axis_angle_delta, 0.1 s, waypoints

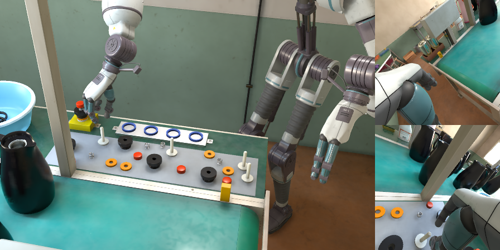R 806 -191 116, -1 0 -100, 100 0 -1, 12, tips 21 35 153, 23 81 155, 8 54 93. L 516 522 250, 0 0 -100, -94 -34 0, 119, tips 21 14 152, 30 -130 154, 6 -130 154. Base. Camera 1369 933 992, -53 -61 -59, -77 64 3

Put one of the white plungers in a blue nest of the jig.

right position: 0.1 0.2 -0.8; rotation: 0.02 -0.01 1.00 14.3; gripper: 1.2; thumb: 0.0 0.0 0.0; index: -0.1 0.0 0.0; middle: 0.0 0.0 0.0
left position: 0.1 -0.1 -0.1; middle: 0.0 0.0 0.0
base: 0.0 0.1 0.0
